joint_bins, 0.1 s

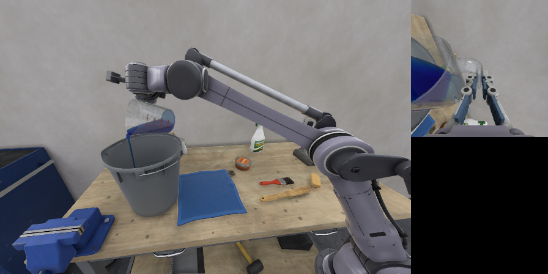R joints -44 36 67 -76 63 13, 611 309 455, 93 -30 -22, 10 -38 92, 9. Camera 78 430 520, 76 -49 -42, -54 -84 0

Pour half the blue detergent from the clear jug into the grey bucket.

128 128 128 128 128 128 0
